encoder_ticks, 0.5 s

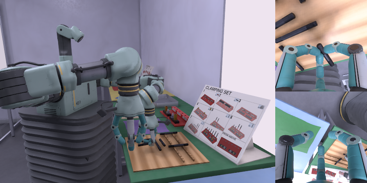R joints 110 53 -97 101 -117 119 73, 481 -303 210, 0 0 -100, -43 90 0, 40, tips 0 -29 147, 24 14 147, -24 14 147. L joints 83 17 -90 105 -132 109 1, 441 16 43, 0 0 -100, 62 -79 0, 7, tips 0 15 132, 7 -7 131, -6 -7 130. Torso joints 304. Base. Camera 707 -835 486, -34 92 -20, 94 34 -3
3299,2646,949,3198,718,3404,2878,40,0,-29,147,24,14,147,-24,14,147,2997,2239,1022,3239,548,3288,2058,7,0,15,132,7,-7,131,-6,-7,130,304,0,0,2048

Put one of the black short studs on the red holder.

3299,2646,949,3198,718,3404,2878,40,0,-29,147,24,14,147,-24,14,147,3060,2367,1048,3345,610,3319,2014,0,0,6,127,-1,0,124,1,0,124,304,0,0,2048
